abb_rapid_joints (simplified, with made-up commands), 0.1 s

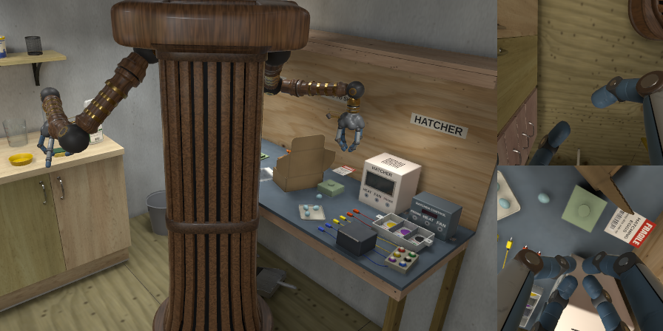R joints 0 60 102 124 -58 -97 -54, 257 -642 1097, 0 -1 -100, 32 -95 1, 20, tips 0 -21 177, 18 0 177, 0 18 177, -19 0 177. L joints -50 -46 88 109 47 -102 65, 264 715 1043, 0 0 -100, 0 -100 0, 45, tips 0 33 163, 145 0 158, 0 -32 162, -145 0 158. Torso joints 602. Base. Camera -1605 -21 1858, 91 -7 -42, -6 -100 3
T_ROB_R: MoveAbsJ [0.1,59.9,102.0,123.6,-58.4,-96.8,-53.6], v10, fine, tool0;
T_ROB_R: g_MoveTo 19.6;
T_ROB_R: Set_thumb [0.0,-20.8,177.3];
T_ROB_R: Set_index [17.6,-0.2,176.7];
T_ROB_R: Set_middle [0.2,18.4,176.9];
T_ROB_R: Set_ring [-18.8,0.1,176.6];
T_ROB_L: MoveAbsJ [-49.8,-46.0,88.5,109.1,47.4,-102.1,64.8], v10, fine, tool0;
T_ROB_L: g_MoveTo 45.4;
T_ROB_L: Set_thumb [0.0,32.6,163.1];
T_ROB_L: Set_index [145.3,0.0,157.6];
T_ROB_L: Set_middle [0.1,-32.3,162.4];
T_ROB_L: Set_ring [-145.3,0.0,157.6];
Set_torso [601.9];
Set_base [0.0,0.0,0.0];

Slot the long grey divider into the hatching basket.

T_ROB_R: MoveAbsJ [-3.4,63.6,100.3,120.3,-62.2,-94.4,-43.1], v400, fine, tool0;
T_ROB_R: g_MoveTo 1.9;
T_ROB_R: Set_thumb [0.0,-15.8,175.1];
T_ROB_R: Set_index [11.5,-0.2,173.4];
T_ROB_R: Set_middle [0.2,12.3,173.6];
T_ROB_R: Set_ring [-12.7,0.0,173.3];
T_ROB_L: MoveAbsJ [-49.7,-46.0,88.4,109.1,47.4,-102.1,64.8], v10, fine, tool0;
T_ROB_L: Set_thumb [0.0,33.1,163.9];
T_ROB_L: Set_index [145.7,0.0,157.3];
T_ROB_L: Set_middle [0.1,-32.6,162.6];
T_ROB_L: Set_ring [-145.7,0.0,157.3];
